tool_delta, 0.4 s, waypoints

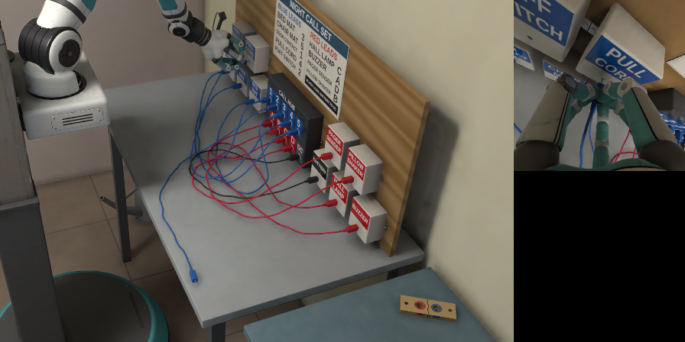R -6 1019 1944, 73 62 28, 15 25 -96, 7, tips 0 -11 140, 5 -2 137, 7 8 140, -3 14 141, -12 -10 142. Base. Camera 1201, 3 60 80, 100 -5 0

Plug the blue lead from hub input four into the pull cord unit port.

R501499503500500500498t500515489i482506484m485481480r511475478l525516477 B500500500
